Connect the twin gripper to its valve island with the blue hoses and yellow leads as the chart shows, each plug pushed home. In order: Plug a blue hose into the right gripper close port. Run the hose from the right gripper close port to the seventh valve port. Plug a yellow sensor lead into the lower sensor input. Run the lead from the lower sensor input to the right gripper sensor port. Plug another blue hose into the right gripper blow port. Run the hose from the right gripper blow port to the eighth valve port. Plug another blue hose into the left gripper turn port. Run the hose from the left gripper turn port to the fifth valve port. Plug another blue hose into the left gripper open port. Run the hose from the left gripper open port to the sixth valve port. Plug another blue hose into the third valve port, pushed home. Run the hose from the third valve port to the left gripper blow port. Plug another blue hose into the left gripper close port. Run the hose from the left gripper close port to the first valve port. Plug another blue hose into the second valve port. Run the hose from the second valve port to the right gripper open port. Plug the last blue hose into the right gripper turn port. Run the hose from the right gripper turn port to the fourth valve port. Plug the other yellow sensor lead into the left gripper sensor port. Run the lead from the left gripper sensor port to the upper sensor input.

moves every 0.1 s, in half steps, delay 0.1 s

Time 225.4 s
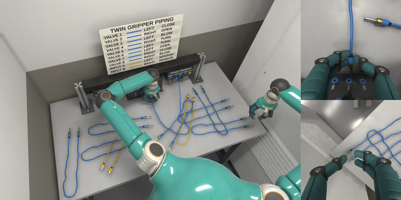C555 R640734389503600500407503536015t500483646i512515646m488515646e677679325 L507773439500600500405500469006t500513646i512491647m488488647e453705389

Lm500511496
hold
L498500501
L494498512502504499500
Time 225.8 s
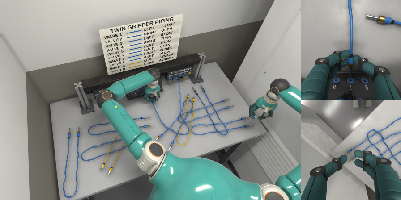C555 R640734389503600500407503536015t500483646i512515646m488515646e677679325 L507773440499600500405499469006t500513646i512490647m488488647e454705389

L489496520502508499500
L491500519
L495504513500502500500
L497506510
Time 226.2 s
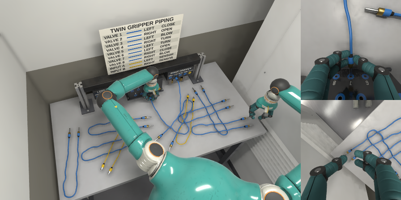C555 R640734389503600500407503536015t500483646i512515646m488515646e677679325 L505773443500600501404500472006t500513646i512490647m488488647e454705390

L497506507
L497504507
L497502507
L498500504
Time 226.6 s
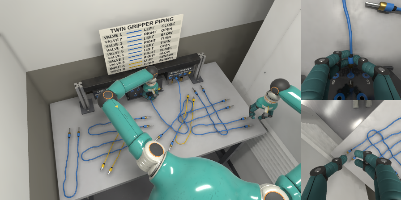C555 R640734389503600500407503536015t500483646i512515646m488515646e677679325 L505774445500600501404500472006t500513646i512490647m488488647e455706390

hold
hold
L499500506
L497500510
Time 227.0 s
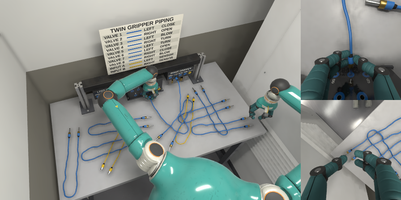C555 R640734389503600500407503536015t500483646i512515646m488515646e677679325 L505774445500600501404500472006t500513646i512490647m488488647e455706390

L495502511
L495502511
L495500513
L493500515500500500500
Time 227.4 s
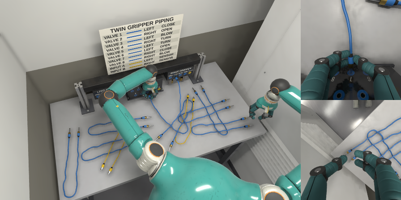C555 R640734389503600500407503536015t500483646i512515646m488515646e677679325 L504774447500600501404500473006t500513646i512490647m488488647e455707391

L495502511
hold
hold
L497502510t500481491i500515494m500516493
